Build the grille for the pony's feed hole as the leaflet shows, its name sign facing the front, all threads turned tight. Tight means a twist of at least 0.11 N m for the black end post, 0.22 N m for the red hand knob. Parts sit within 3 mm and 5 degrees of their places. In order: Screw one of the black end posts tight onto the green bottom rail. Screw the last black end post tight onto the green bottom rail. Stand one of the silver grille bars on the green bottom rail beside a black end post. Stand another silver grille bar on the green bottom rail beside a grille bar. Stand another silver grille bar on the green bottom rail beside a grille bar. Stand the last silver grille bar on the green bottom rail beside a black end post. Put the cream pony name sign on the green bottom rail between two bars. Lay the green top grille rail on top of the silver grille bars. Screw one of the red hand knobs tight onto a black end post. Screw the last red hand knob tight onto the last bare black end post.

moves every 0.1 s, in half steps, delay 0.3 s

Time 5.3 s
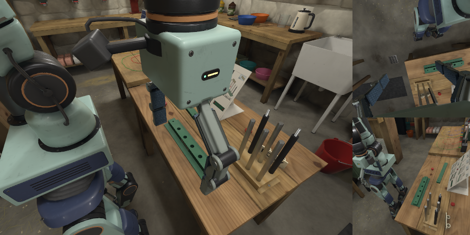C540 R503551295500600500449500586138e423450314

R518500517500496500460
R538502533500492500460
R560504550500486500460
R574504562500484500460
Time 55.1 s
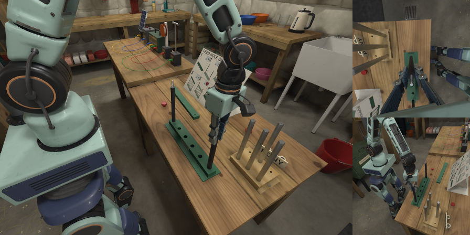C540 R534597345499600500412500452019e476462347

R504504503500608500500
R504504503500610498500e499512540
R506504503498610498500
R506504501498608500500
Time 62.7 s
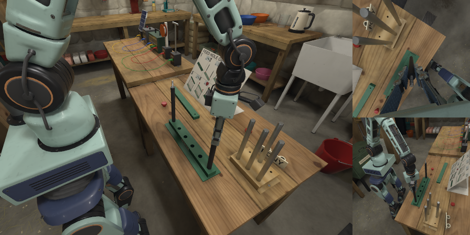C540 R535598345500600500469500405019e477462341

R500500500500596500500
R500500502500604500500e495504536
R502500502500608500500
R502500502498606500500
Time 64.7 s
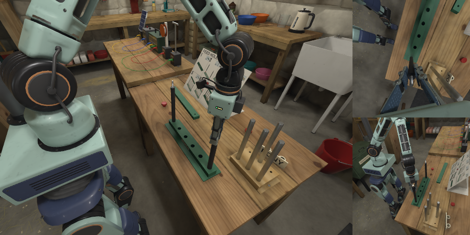C540 R534598346499600501564500577019e473473375

R503496494498608498500e496534542
R503496494498606500500
R503496496498606500500
R501496496498608500500
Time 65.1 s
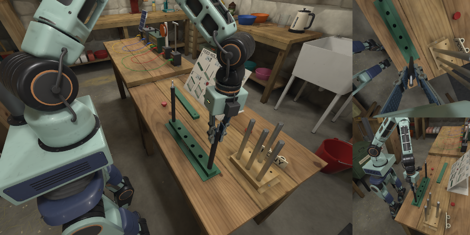C540 R534599346499600501600501506019e472480384

R501496496498608500500e497538538
R501496496498606500500
R501496496498608500500
R498496498498604500500e496538530
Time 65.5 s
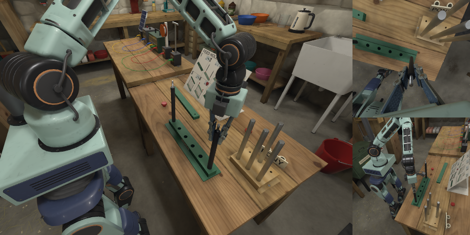C540 R535599346500600501574501433019e472487391

R498494498498606500500
R500494500498608502500
R500494500498584502500
R500494500498540500500
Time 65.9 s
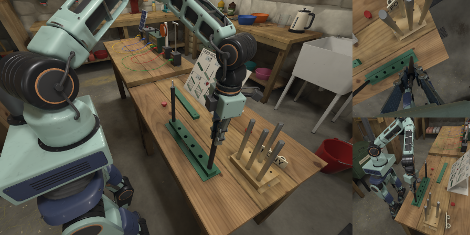C540 R535599346500600501504501400019e472495397

Re497508506
hold
hold
R500494500500500500515
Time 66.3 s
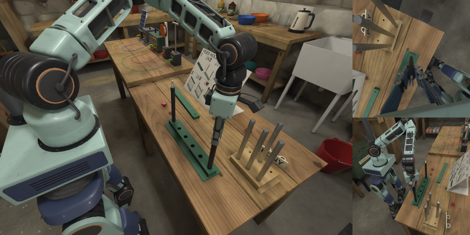C540 R535599345500600500457500410019e472499399

hold
hold
hold
hold
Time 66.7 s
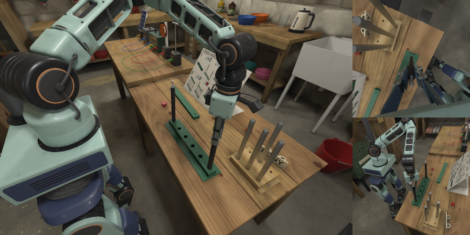C540 R535598345500600500457500410022e472498399

R498502500
R498502500500474500500
R498500500500430500500
R500500500500400500500e498470482
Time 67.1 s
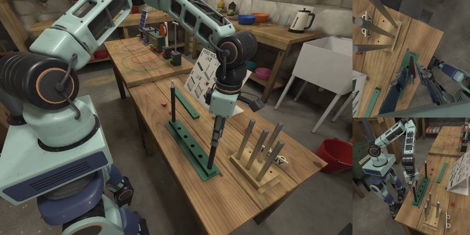C540 R535598345500600500457500410034e472499400

R500500500500390500500
R500500500500386500500
R500498500500388500500e500464474
R500500500500390500500
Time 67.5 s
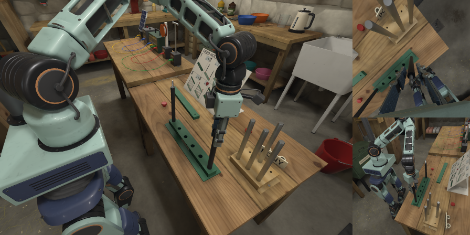C540 R535598346500600500520500402034e472492396

R500500500500388500500
R500500498500388500500e500466468
R500500500500386500500
R498500500500388500500
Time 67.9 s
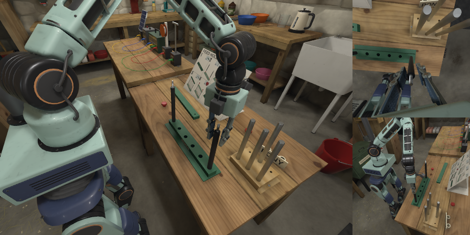C540 R535598346500600500586500449034e472484389

R500498500500388500500
R500500498500390500500e503472464
R500500500500390500500
R500500502500388500500
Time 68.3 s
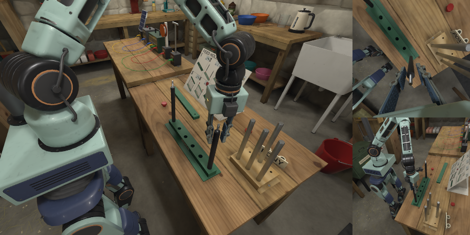C540 R534598345500600500595500531034e472477380

R500500500500388500500
R500500500500390500500
R500500500500390502500e505482464
R500500500500390502500
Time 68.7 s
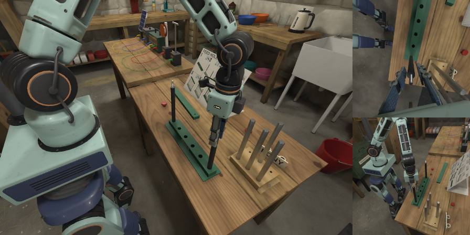C540 R535598345500600500540500591034e473471371

R500500500500388500500
R500500498500388500500
R498498500502390500500e503488466
R500500502502388500500
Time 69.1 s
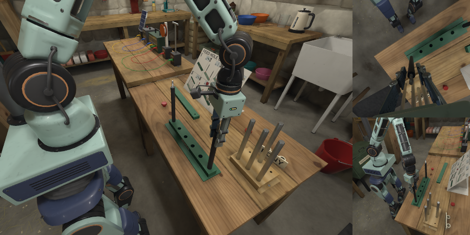C540 R535598345500600500450500587034e474467363

R498500500500388500500
R500500498500388500500
R500500500500390500500
R500500500500388500500
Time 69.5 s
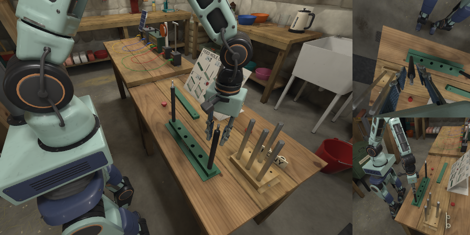C540 R534598346500600500405500531034e475464355

R500500500500390500500
R500500500500388500500e506496473
R500500500500388502500
R500500502500406502500
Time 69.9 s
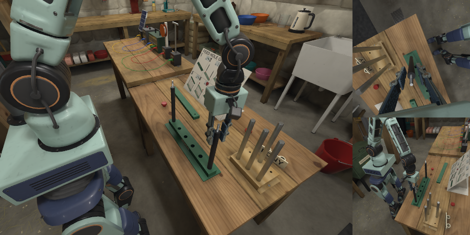C540 R534598345500600500413500450034e476462347

R500500500502438500500
R500500500502466500500
R500500500500486500500
hold
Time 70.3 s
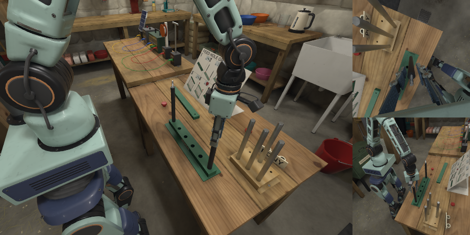C540 R535598345500600500464500407034e477462342

R498500500500500500500
R498500500500500500466
R500500500
hold
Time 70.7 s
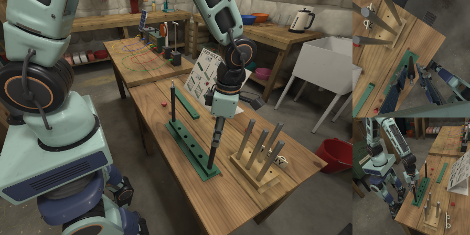C540 R534598345500600500470500405034e477462341

hold
hold
hold
hold
hold
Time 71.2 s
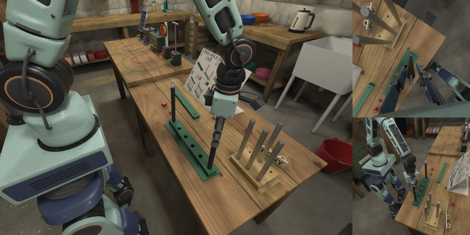C540 R535598345500600500470500405031e477462341

hold
hold
R500500500500524500500
R500500500500566500500
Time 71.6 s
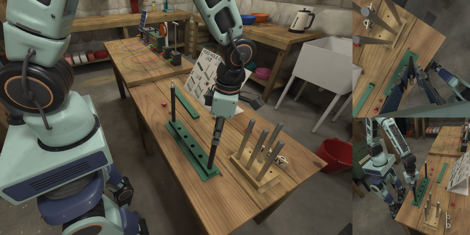C540 R535598346500600500470500405019e477462341

R500500500500596500500e494504531
R500500500500608500500
R500500500498608500500
R500500500498604500500
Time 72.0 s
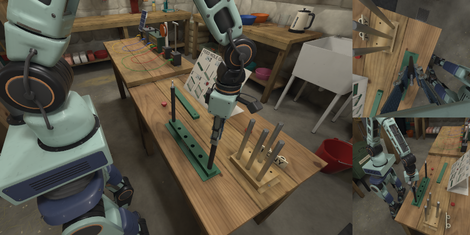C540 R535598346500600500426500433019e476462345

R500500500498606500500
R500498500500606500500e495506538
R500498500500608500500
R502498500498608500500
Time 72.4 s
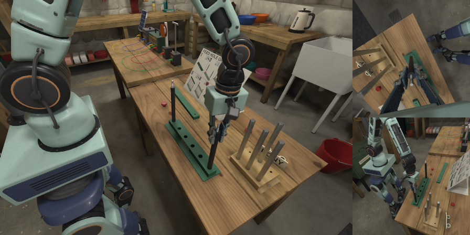C540 R534598345500600500400500496019e476463351

R502498500498608500500
R502498500498606500500
R502498500498604500500e495514540
R502498498498606498500
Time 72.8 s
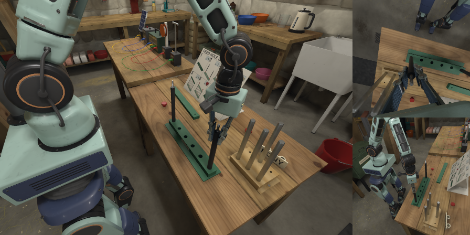C540 R534598346500600500428499570019e475465359

R502498498498608498500
R502498498498608500500e494520546
R502498498498608500500
R502498498498608500500
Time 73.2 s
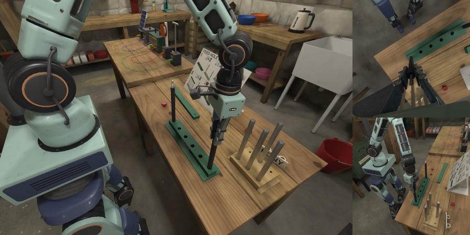C540 R534598346500600501499499600019e474468366

R502498498498608500500e496526546
R502496498498608500500
R502496498498604500500
R502496498498606500500e496532544
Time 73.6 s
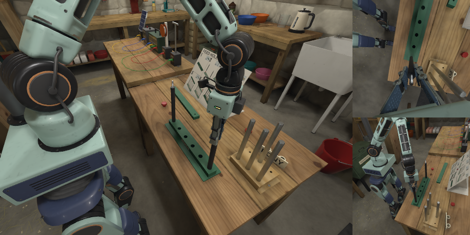C540 R534598346499600501578500562019e473473376

R502496498498606500500
R502496498498606500500
R502496498498606500500e497536538
R502496498498606500500
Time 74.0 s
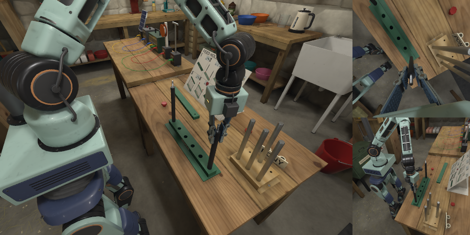C540 R534599346500600501600500498019e473480385

R500496498498608500500
R500496498498606498500e496536532
R500496498498608498500
R500496498498606500500e498538528
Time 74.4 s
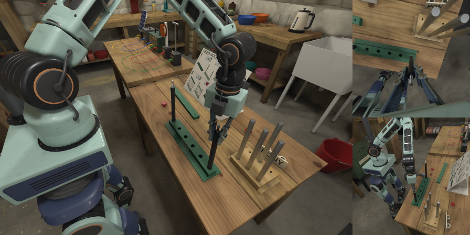C540 R534599346499600500560501420019e472487392

R500494498500606500500
R500494498498606500500
R500494500498582500500e498528518
R500494500500540500500
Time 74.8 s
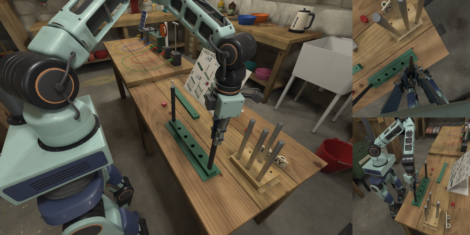C540 R534599346500600501484500401019e472495398

hold
hold
R500494500500500500515
hold
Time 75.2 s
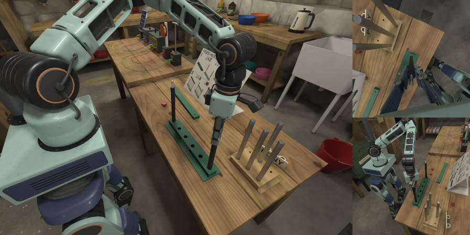C540 R534599346500600500457500410019e472499400

hold
hold
R498502500500492500500
R498502500500454500500
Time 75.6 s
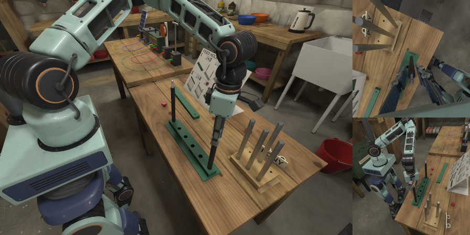C540 R535598346500600500457500410034e472499400

R500502500500416500500e500476486
R500500498500396500500
R500500500500394500500
R500500500500394500500e499468478
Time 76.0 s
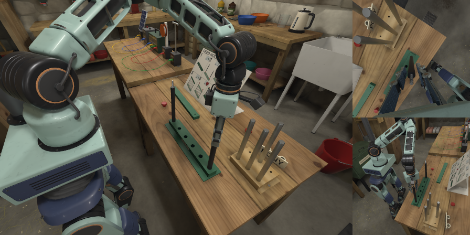C540 R535598346500600500489500401034e472496398

R500500500500396500500
R500500500500392500500
R500498498500394500500
R498498498500394500500e500468472
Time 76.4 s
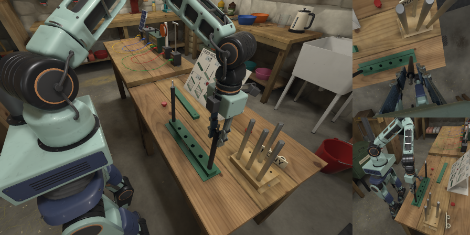C540 R535598346500600500571500429034e472488393

R500500500500394500500
R500500502500392500500
R500500500500392500500
R498500500500392500500e501472464
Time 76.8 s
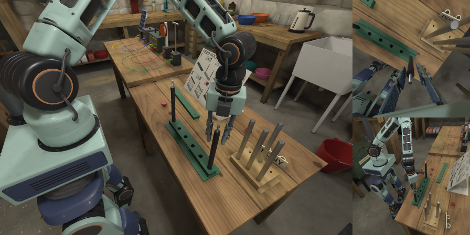C540 R535598346500600500600500501034e472481386

R500500500500394500500
R500500500500394500500
R500500498500392500500
R500500500500394500500
